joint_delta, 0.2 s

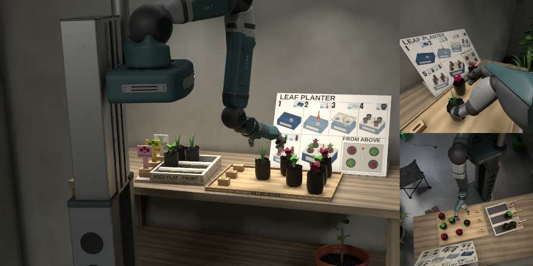R joints -51 73 117 -67 61, 348 417 146, -9 73 -68, 99 12 0, 72, tips 15 3 124, 21 90 125, 5 90 125. Torso joints 865. Base. Camera 363 -1516 634, -12 97 -22, 99 11 -4

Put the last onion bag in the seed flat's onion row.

R501507492501499501t500499500i500500500m500500500 B500500500
